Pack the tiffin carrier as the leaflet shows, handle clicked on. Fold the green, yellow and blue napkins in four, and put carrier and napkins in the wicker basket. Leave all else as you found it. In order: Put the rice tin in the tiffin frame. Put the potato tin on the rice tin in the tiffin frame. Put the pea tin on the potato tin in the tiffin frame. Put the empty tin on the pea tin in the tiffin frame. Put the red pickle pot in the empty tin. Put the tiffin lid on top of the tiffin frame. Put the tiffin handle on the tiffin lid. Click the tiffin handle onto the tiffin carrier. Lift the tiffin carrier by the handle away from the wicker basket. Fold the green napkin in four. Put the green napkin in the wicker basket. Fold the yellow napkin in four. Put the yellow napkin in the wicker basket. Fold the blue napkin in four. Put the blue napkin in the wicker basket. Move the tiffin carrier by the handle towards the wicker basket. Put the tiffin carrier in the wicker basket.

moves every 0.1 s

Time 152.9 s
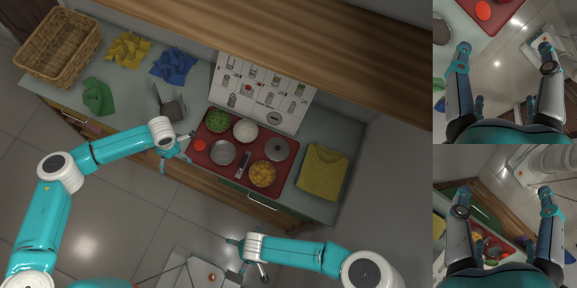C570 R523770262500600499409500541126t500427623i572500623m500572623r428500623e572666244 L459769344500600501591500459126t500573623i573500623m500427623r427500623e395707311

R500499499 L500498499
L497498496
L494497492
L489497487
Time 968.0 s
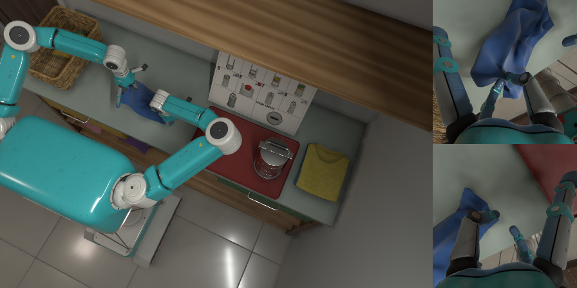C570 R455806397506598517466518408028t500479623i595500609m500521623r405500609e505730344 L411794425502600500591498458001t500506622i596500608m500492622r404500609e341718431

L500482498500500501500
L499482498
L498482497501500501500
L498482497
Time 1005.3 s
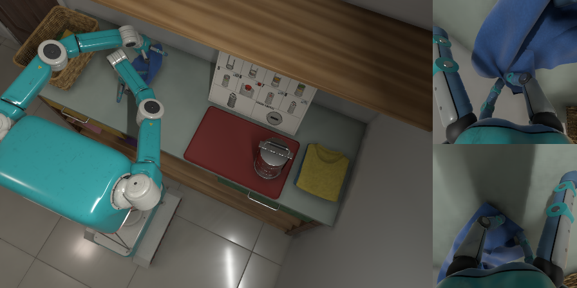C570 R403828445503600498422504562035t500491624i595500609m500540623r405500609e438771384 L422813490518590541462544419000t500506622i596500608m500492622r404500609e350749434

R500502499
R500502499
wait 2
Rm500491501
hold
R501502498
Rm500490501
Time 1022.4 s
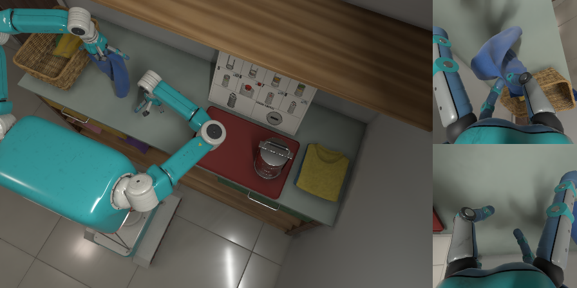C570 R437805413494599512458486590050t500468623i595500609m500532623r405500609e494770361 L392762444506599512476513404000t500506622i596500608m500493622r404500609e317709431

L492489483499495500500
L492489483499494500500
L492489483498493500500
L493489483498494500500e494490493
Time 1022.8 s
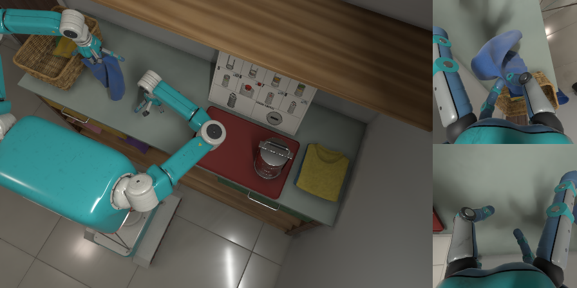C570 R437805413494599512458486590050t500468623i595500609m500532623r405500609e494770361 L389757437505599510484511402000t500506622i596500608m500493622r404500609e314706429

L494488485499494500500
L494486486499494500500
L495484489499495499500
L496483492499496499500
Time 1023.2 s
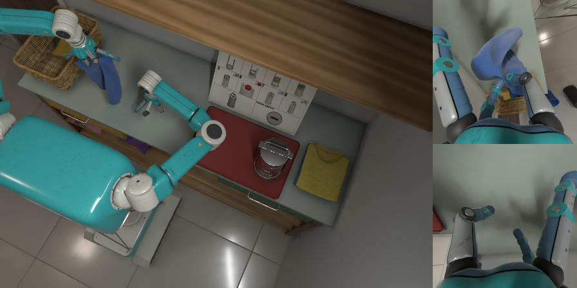C570 R437805413494599512458486590050t500468623i595500609m500532623r405500609e494770361 L387752432505599509492510401000t500506622i596500608m500492622r404500609e312702426

L498481495499496500500
L499480496500496500500
L499482497500497500500
L499485498500498500500
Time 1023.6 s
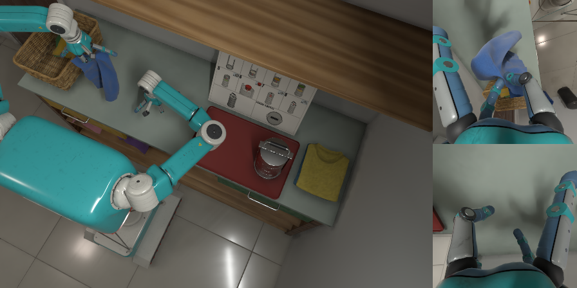C570 R437805413494599513458486590050t500468623i595500609m500532623r405500609e494770361 L386744430504599509498509400000t500506622i596500608m500492622r404500609e312699424

L499488499500498500500
L500491499
L500494499
hold
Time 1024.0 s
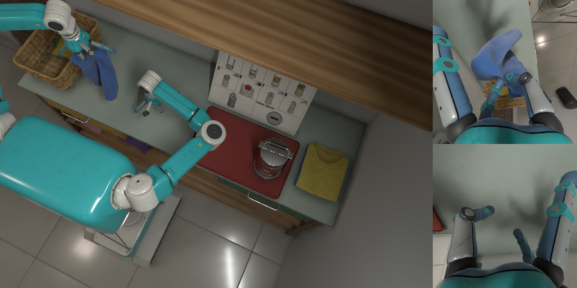C570 R437805413494599513458486590050t500468623i595500609m500532623r405500609e494770361 L386741430504599509499509400000t500506622i596500608m500492622r404500609e312698424

hold
hold
hold
hold
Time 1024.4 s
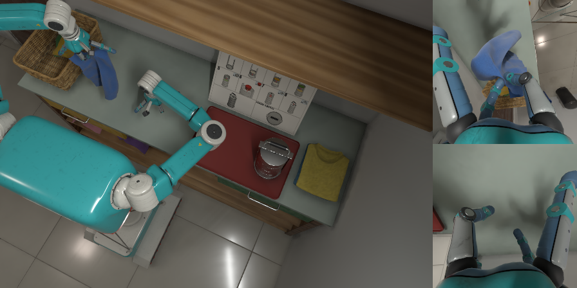C570 R437805413494599512458486590050t500468623i595500609m500532623r405500609e494770361 L386741430504599509499509400000t500506622i596500608m500492622r404500609e312698424

hold
hold
hold
hold
hold
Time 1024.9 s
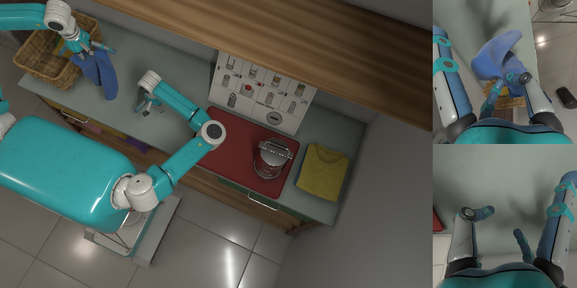C570 R437805413494599512458486590050t500468623i595500609m500532623r405500609e494770361 L386741430504599509499509400000t500506622i596500608m500492622r404500609e312698424

hold
Rt500502500i501500499m500499500r499500499
R499498499499500501500t500510500m500490500 L500498499500498500500
R499498499499501502500t500513500m500488500 L500498499500496500500
R500498498499502503500t500507500m500493500 L500498498500493499500
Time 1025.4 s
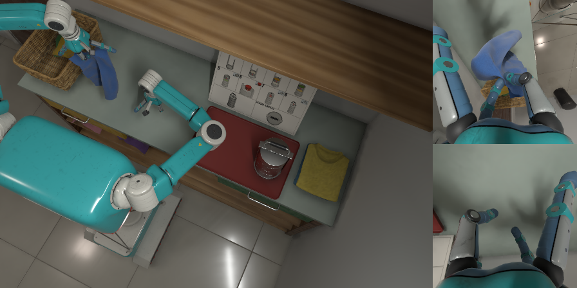C570 R437805413492599512459486590032t500478624i595500610m500524624r405500610e494770361 L386741430504599509503509400000t500506622i596500608m500492622r404500609e312698423

R500497498499503504500t500509496i500500499m500487495r500500499 L501498498500491499500
R499497498498504504500t500503500i501500499m500496500r499500499 L501498498499489499500e502495496
R499497498498504505500t500508497i501500499m500489496r499500499 L501498498499488500500
R499496498498504505500t500515493i499500500m500480489r501500500 L501497498500488500500
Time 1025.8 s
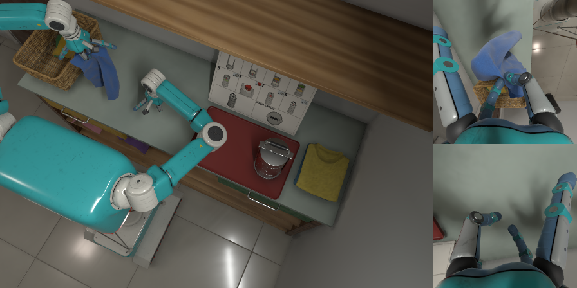C570 R437804412486599509465486593017t500485622i594500611m500515621r407500611e495771360 L387741430503600509520508402000t500506622i596500608m500493622r404500609e313697422

R500496498498504505500t500499501i503500497m500501501r497500497 L501497498500489499500
R500497498498504506500t500494503m500507504 L501497498499489499500
R499497497498504506500i502500498r498500498 L501497498499488499500
R500497497498504505500i502500498r498500498 L502497498500488499500
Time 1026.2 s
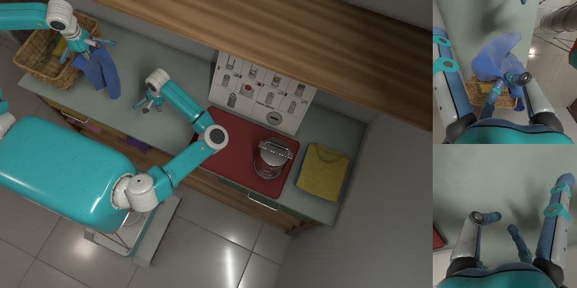C570 R437803412478597508472486595021t500482623i592500612m500517623r408500612e496773358 L387740429503600508537507407000t500506622i596500608m500493622r404500609e314696421

R500496498498503505500 L501498498500488499500
R499496498498503505500i502500498r498500498 L501498498499488499500
R499497498498504505500 L501498498499488500500
R499497498498504505500i503500497r497500497 L501497498500488500500
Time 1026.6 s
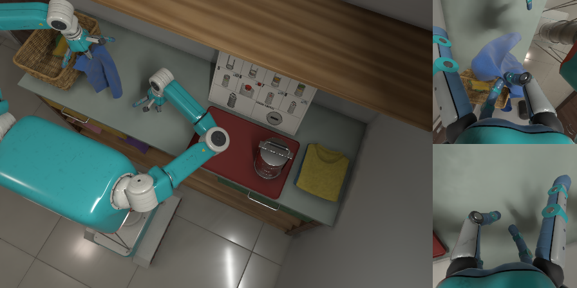C570 R436802411471596506478488597023t500481623i590500614m500518623r410500614e497774357 L388740429502600508553505415000t500506622i596500608m500493622r404500609e315695420

R499497498498504506500 L501497498500489499500
R499497497498504506500 L501497498499489499500e502496495
R500497497498504505500 L501498498499488499500
R500496498498503505500 L502498498500488499500
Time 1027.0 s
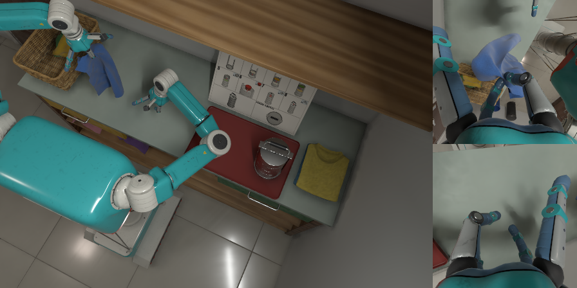C570 R436801410464593505485489598023t500481623i590500614m500518623r410500614e498776355 L389740428503600507567504426000t500506622i596500608m500493622r404500609e316693418

R499496498498503505500 L501497498500488499500
R499497498498504505500 L501497498499488500500
R500497498498504505500 L501498498499488500500
R500497498497504506500 L501498498500488499500
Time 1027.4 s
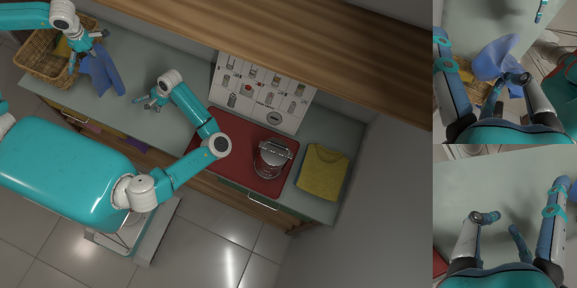C570 R436800410457590504491491599023t500481623i590500614m500518623r410500614e498778353 L389739428502600507579502439000t500506622i596500608m500493622r404500609e317692417

R499497497497504506500 L501498498500489499500
R499496497498504505500 L501497498499489499500
R499497497498504505500 L502497498499488499500
R499497498498504505500 L501497498500488499500
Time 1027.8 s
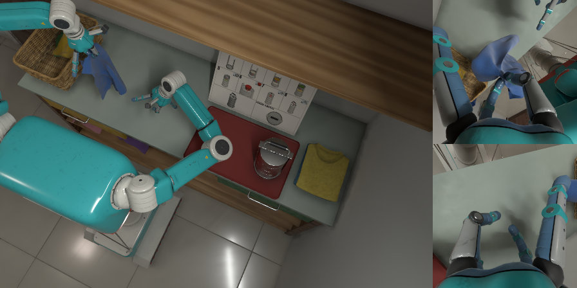C570 R435799409450586504498495600023t500481623i590500614m500518623r410500614e499780351 L390739428502600506589501454000t500506622i596500608m500493622r404500609e317691416

R499497498498504505500 L501498498500488500500
R499496498498503505500 L501498498499488500500e503495495
R499497497498503506500 L501498498499488499500
R499497498498504506500 L501497498500488499500
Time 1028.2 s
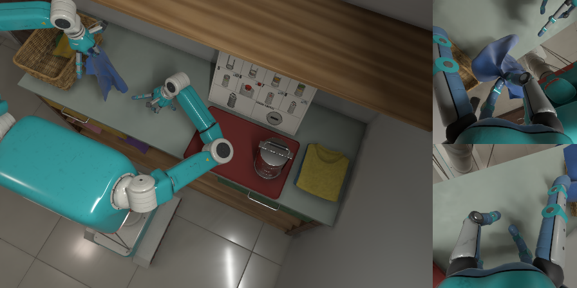C570 R435798408443582504504498600023t500481623i590500614m500518623r410500614e500782349 L391738427502600505596499471000t500506622i596500608m500493622r404500609e318689414

R499497498499504505500 L501498498500489500500
R499497498499503505500 L501498498499489500500
R499497497500503505500 L501498498499488499500
R498496498502503504500 L501497498500488499500
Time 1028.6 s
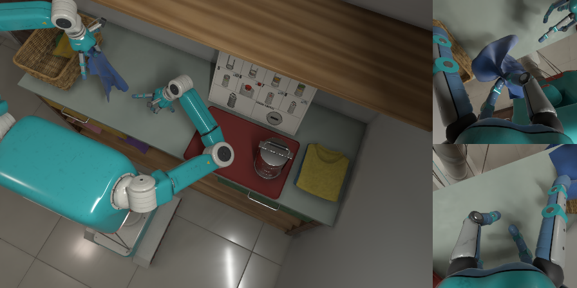C570 R434797408437578507509499600023t500481623i590500614m500518623r410500614e500784346 L391738427502600504599499489000t500506622i596500608m500493622r404500609e319689413

R498496498503503504500 L502497498500488500500
R498497498503502504500 L502497498500488500500
R498498498503502504500 L501498498500488500500
R497497498503502504500 L501498498500488500500
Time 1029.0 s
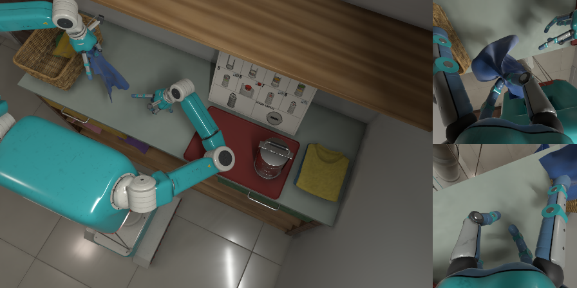C570 R433796407433573512513495599023t500481623i590500614m500518623r410500614e501786343 L392737426501600505600499507000t500506622i596500608m500493622r404500609e320688412

R497496497503502504500 L502498498500489500500
R497497498503502504500 L502498498499489500500
R497497498503502504500 L502498498499488499500e503496494
R497497498503502504500 L501498498500488499500
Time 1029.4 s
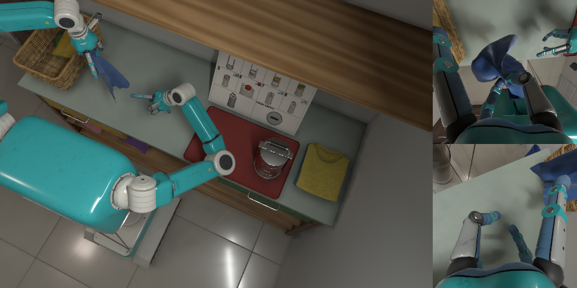C570 R432796407429568518516491598023t500481623i590500614m500518623r410500614e501789340 L393737426501600504597498524000t500506622i596500608m500493622r404500609e322686410

R498496497503502504500 L501498497500488500500
R497496498503502504500 L501498498500488500500
R497497498503502505500 L502498499500488500500
R497497498503502505500 L502498498499488500500
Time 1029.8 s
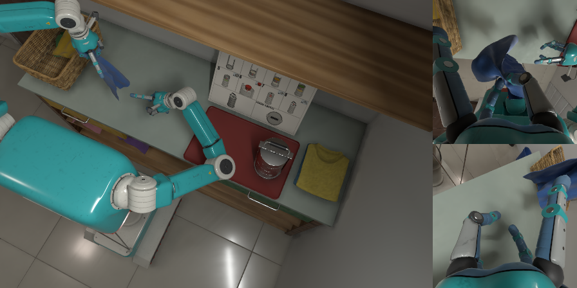C570 R431795406426563523520488597023t500481623i590500614m500518623r410500614e501792337 L394737425500600503591498541000t500506622i596500608m500493622r404500609e323685408

R497497498503502504500 L501498497499488500500
R497497498503503504500 L501498498500489500500
R497497498503503504500 L501498499500489500500
R498497498503502504500 L502497498500488500500
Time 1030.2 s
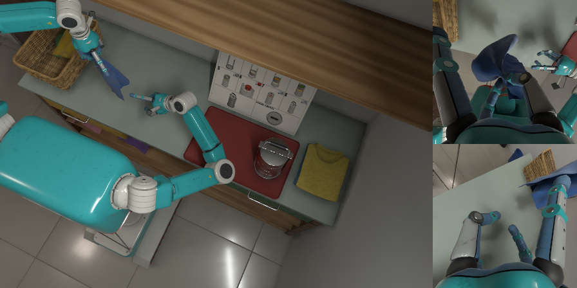C570 R430794406423557529525485596023t500481623i590500614m500518623r410500614e501795334 L395737425500600502582499557000t500506622i596500608m500493622r404500609e324685407

R498497498503502504500 L502498498500488500500
R497496498503502504500 L501498498500488500500
R497497498503502504500 L501498498499488500500
R497497498503502504500 L502498498499488500500
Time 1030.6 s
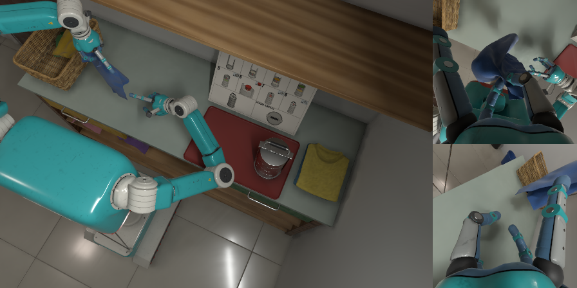C570 R429793406421551533528483594023t500481623i590500614m500518623r410500614e500798331 L395736424499600501571499571000t500506622i596500608m500493622r404500609e326684406

R497497497503502504500 L502498498500488500500
R497496498503502504500 L502497498500489499500
R498497498503502504500 L501498498500489499500e503496493
R497497498503502504500 L501498498500488500500
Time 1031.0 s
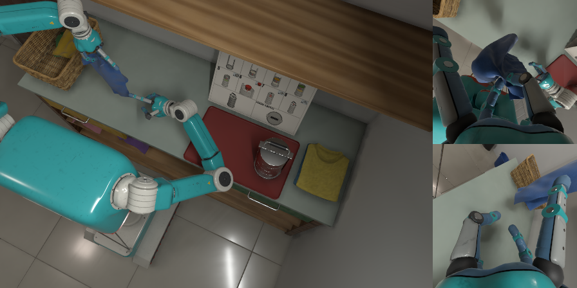C570 R428792405419545538532480593023t500481623i590500614m500518623r410500614e499801328 L396736424500600501557499582000t500506622i596500608m500493622r404500609e327683404

R497497498503502504500 L502498498500488500500
R497497498503503504500 L501498498499488500500
R498497498503502504500 L501498499499488500500
R498497498503502504500 L501498498500490500500
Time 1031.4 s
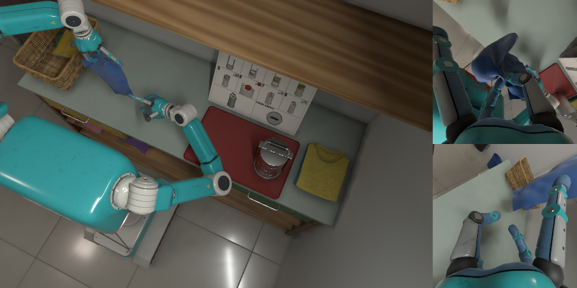C570 R427791405418538543537478590023t500481623i590500614m500518623r410500614e498804325 L397736423500600500542500591000t500506622i596500608m500493622r404500609e328682402

R498498498502502503500 L501498498500492500500e501501502
R498498499502501502500 L501498499500494500500
R498498499501500502500 L500499500500495500500e499502505
L500499499
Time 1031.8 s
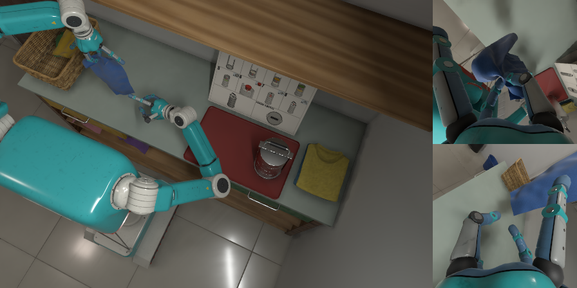C570 R426790404417534544539478589023t500481623i590500614m500518623r410500614e497806323 L398736423500600500533500594000t500506622i596500608m500493622r404500609e328682403

hold
hold
hold
hold
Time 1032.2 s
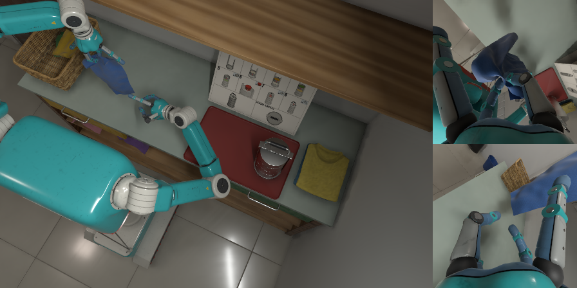C570 R426790404417534544539478589023t500481623i590500614m500518623r410500614e497806323 L398736423500600500533500594000t500506622i596500608m500493622r404500609e328682403

hold
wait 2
R500499501501499500500t500498500m500502500
R499498502501498500500
R498498504501497500500m500502500
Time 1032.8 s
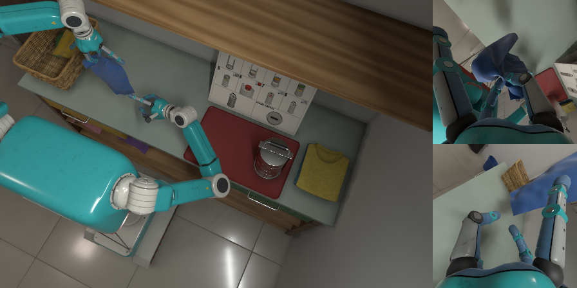C570 R426790405417534543537477590025t500480623i590500614m500519623r410500614e496806324 L398736423500600500533500594000t500506622i596500608m500493622r404500609e328682403

R497498505501496500500
R497498506501495500500
R498498506501494500500
R498499507501494500500
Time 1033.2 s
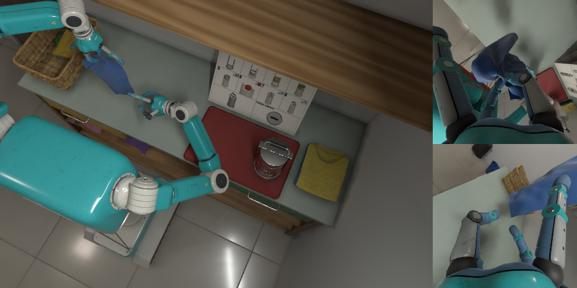C570 R425790407414533538531476592027t500480623i590500614m500520623r410500614e495806328 L398736423500600500533500594000t500506622i596500608m500493622r404500609e328682403

R497498507501494500500
R497498507501493500500
R498498507501493500500
R498498506501494500500
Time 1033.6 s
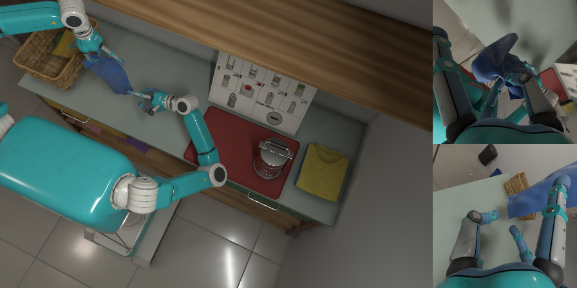C570 R424790411410532529521474594027t500479623i590500614m500520623r410500614e493805334 L398736423500600500533500594000t500506622i596500608m500493622r404500609e328682403

R497498506501494500500
R497498507501494500500
R497498507501494500500
R497498506501494500500
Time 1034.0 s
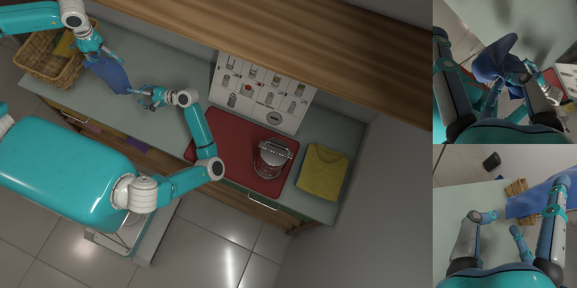C570 R423789414408532521513473595027t500479623i590500614m500520623r410500614e491803340 L398736423500600500533500594000t500506622i596500608m500493622r404500609e328682403

R497498506502494500500
R497498507502494500500
R498498507501494500500
R498498506501495500500
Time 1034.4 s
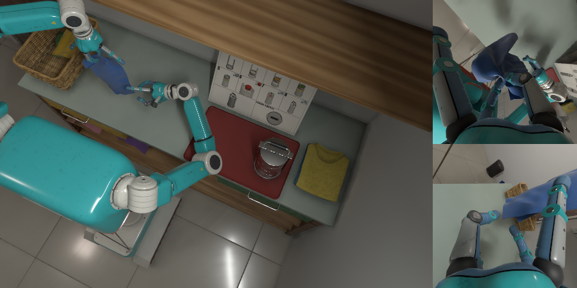C570 R422789417406531513504471596027t500479623i590500614m500520623r410500614e489801345 L398736423500600500533500594000t500506622i596500608m500493622r404500609e328682403

R497498504501496500500
R498499503500497500500
R499499502500498500500
hold
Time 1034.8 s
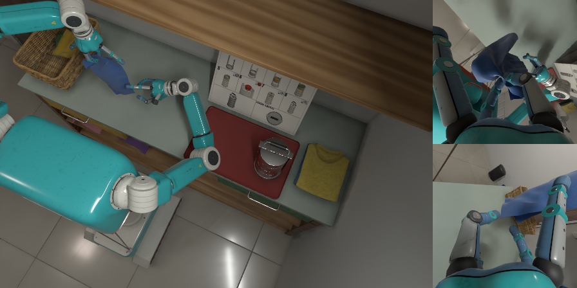C570 R422789418405531509499470595027t500479623i590500614m500520623r410500614e487800349 L398736423500600500533500594000t500506622i596500608m500493622r404500609e328682403

hold
hold
R498498500
R497499500500499500500
R495500500
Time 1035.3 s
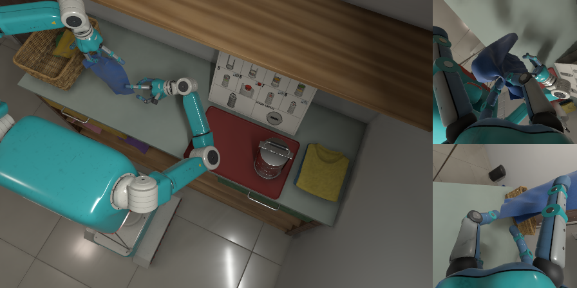C570 R421789419405531508499470595027t500479623i590500614m500520623r410500614e487800349 L398736423500600500533500594000t500506622i596500608m500493622r404500609e328682403

R494500499
R493499499
R492500500
R491500500
